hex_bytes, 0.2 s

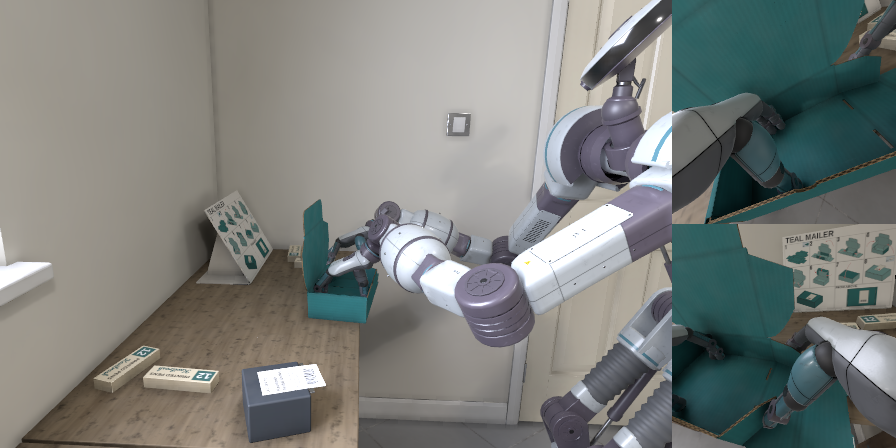R 40 506 1445, -12 79 -60, -98 -1 19, 117, tips 21 -11 153, 30 126 155, 6 127 154. L 29 530 1245, -1 100 9, 99 2 -14, 97, tips 22 0 154, 30 -117 155, 6 -118 154. Base. Camera 1333, 0 24 97, 100 -1 0

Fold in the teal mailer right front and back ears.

80E7A180F80080080013E8008008008008008008017A67F98008008008008008002C2800800800800800800800800800800800800
